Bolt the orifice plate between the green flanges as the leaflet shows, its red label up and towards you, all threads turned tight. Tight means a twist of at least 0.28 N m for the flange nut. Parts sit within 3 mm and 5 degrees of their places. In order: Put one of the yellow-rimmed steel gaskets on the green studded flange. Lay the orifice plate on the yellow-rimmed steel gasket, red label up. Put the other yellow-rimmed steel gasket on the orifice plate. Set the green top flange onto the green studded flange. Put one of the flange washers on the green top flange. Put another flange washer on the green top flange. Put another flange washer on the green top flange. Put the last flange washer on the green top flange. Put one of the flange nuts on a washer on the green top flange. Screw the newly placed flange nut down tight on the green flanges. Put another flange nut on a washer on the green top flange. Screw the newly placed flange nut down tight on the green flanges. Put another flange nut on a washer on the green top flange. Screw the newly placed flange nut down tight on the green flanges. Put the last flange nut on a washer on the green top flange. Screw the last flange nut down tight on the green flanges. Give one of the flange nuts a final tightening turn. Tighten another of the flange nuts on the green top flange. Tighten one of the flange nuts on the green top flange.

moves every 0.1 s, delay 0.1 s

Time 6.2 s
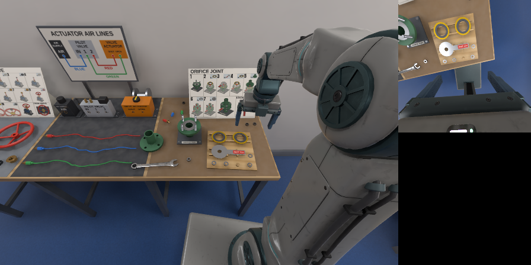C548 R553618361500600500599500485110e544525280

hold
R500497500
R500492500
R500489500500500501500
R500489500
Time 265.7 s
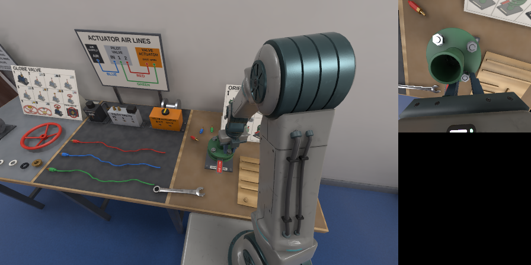C548 R536658360500600500598500522026e533532302

R500500500500442500500
R500500500500442500500
R500500500500450500474
R500500500500488500500
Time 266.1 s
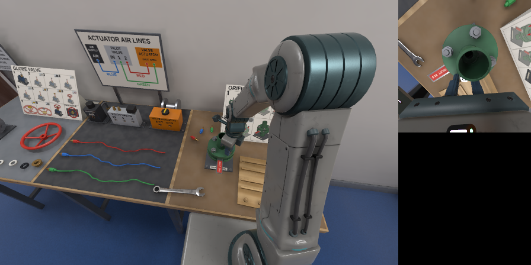C548 R536659360500600500551500586020e538532302

R500500500500530500500
R500500500500553500500e485500499
R500500500500558500500
R500500500500559500500
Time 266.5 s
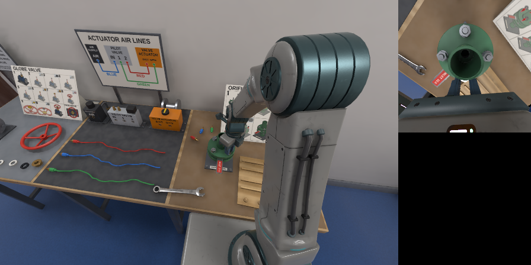C548 R536659360500600500581500559018e537532302

R500500500500551501510
R500500500500511500508
R500500500500469500500
R500500500500447500500
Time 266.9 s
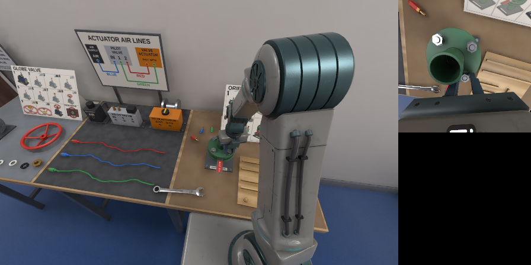C548 R536659360500600500598500522026e533533302

R501500500500442500500
R500499500500442500500
R500499500500450500474
R500500500500488500500
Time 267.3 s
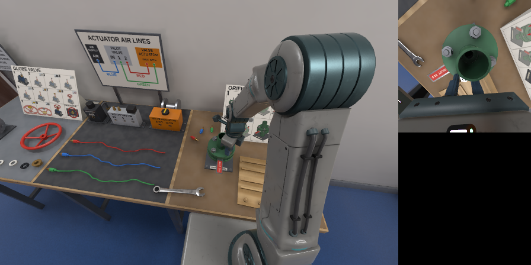C548 R536659360500600500551500586020e538532302

R500500500500530500500
R500500500500553500500
R500500500500558500500e484501499
R500500500500559500500
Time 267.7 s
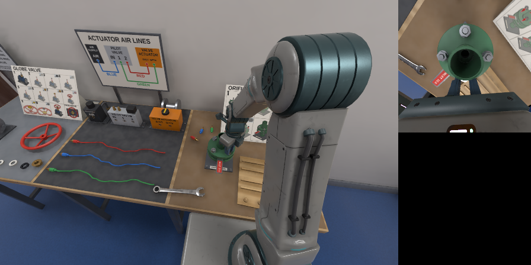C548 R536659360500600500581500558018e537532302

R500500500500551500510
R500500500500511500508
R500500500500469500500
R501500500500447500500
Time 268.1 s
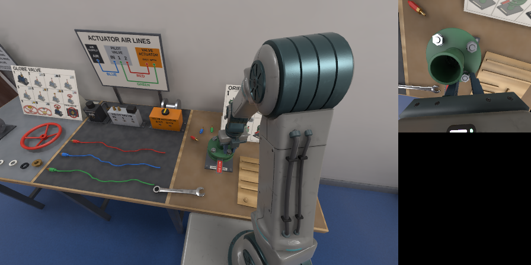C548 R536659360500600500598500522026e533533302

R501500500500442500500
R500500500500442500500
R500500500500450500474
R500500500500488500500
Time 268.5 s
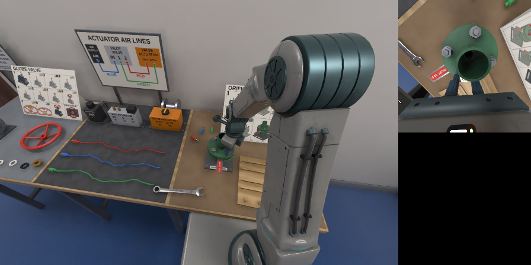C548 R536659360500600500551500586020e538532303

R500500500500530500500
R500500500500553500500
R500500500500559500500e484501498
R500500500500559500500
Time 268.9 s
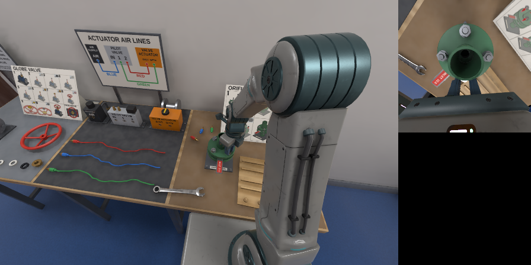C548 R536659360500600500581500558018e537532302

R500500500500550500510
R500500500500511500508
R500500500500469500500
R500500500500447500500
